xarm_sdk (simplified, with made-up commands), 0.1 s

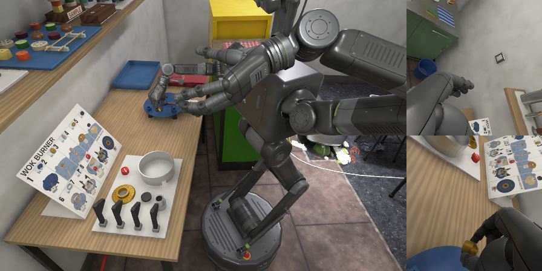R 295 -518 95, 8 -10 -99, 80 59 0, 7, tips 20 32 124, 15 64 125, 7 45 63, -10 43 56, -22 42 51. L 378 216 684, 68 -72 -16, -63 -68 37, 96, tips 15 12 123, 21 -106 124, 4 -106 125, -13 -107 122, -28 -104 102. Base. Camera 527 593 901, -30 -67 -68, -91 42 -1
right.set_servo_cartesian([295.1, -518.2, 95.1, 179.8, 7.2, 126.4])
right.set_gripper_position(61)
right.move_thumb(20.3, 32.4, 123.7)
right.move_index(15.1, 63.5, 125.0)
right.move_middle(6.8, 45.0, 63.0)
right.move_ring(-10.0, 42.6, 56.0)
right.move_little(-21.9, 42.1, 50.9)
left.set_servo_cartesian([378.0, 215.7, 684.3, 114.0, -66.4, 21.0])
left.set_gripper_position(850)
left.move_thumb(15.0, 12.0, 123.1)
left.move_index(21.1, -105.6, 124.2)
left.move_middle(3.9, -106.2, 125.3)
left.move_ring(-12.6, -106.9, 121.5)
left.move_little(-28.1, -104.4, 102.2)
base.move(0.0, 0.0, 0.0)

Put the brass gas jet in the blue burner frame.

right.set_servo_cartesian([278.8, -546.0, 101.1, 180.2, 16.5, 131.1])
right.set_gripper_position(0)
right.move_thumb(19.6, 54.3, 115.7)
right.move_index(19.4, 40.7, 116.0)
right.move_middle(6.7, 45.1, 63.1)
right.move_ring(-10.1, 42.9, 55.9)
right.move_little(-21.5, 42.1, 50.7)
left.set_servo_cartesian([378.0, 215.7, 684.4, 114.1, -66.4, 21.0])
base.move(0.2, 0.0, 0.0)
